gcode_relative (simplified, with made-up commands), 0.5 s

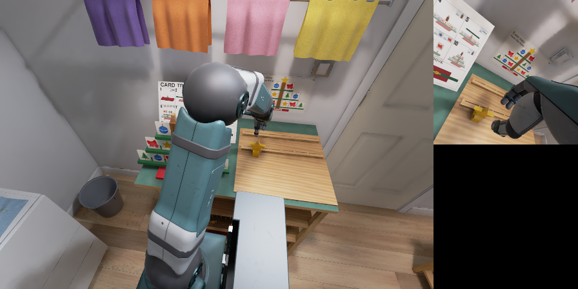R -114 -557 1062, 1 1 -100, -33 -95 -1, 36, tips 15 21 124, 21 72 125, 5 72 125. Base. Head -80 47. Camera -46 94 1650, 12 -67 -73, -98 -17 0

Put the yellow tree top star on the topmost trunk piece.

G91 G1 X-11.7 Y-36.1 Z-61.0 A0.0 B0.0 C0.0 S35.8
